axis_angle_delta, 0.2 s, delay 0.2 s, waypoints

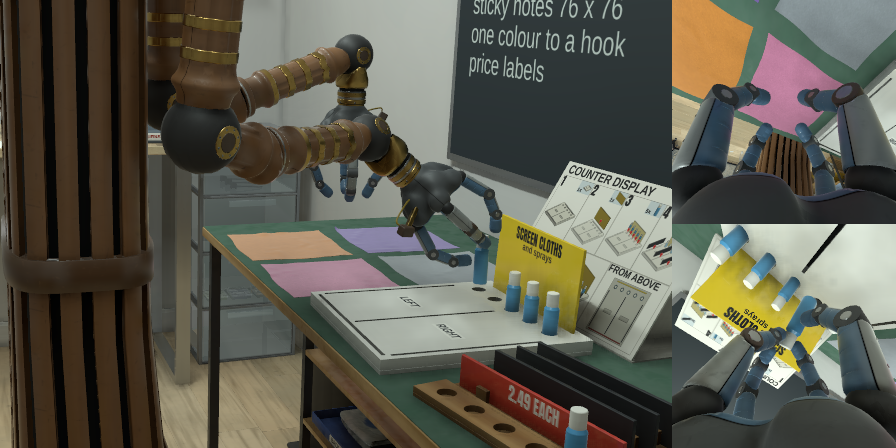R 592 -25 153, 75 -15 -64, 20 98 0, 17, tips 0 -9 180, 45 0 179, 1 27 182, -32 0 179. L 470 332 178, 0 0 -100, 97 -26 0, 60, tips 0 40 179, 40 0 179, 0 -40 179, -40 0 179. Base. Camera -239 -1459 548, 35 91 -23, 94 -35 4

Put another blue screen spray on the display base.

right position: 3.1 2.0 -0.6; rotation: 0.17 0.10 -0.98 0.8; gripper: 0.3; thumb: 0.0 0.3 -0.2; index: 0.0 0.0 0.0; middle: -0.1 -0.6 -0.3; ring: 0.0 0.0 0.0
left position: 0.0 0.0 0.0; rotation: 0.59 0.81 -0.07 0.4; gripper: 6.0; index: 0.0 0.0 0.0; middle: 0.0 0.0 0.0; ring: 0.0 0.0 0.0
base: 0.0 0.0 0.0
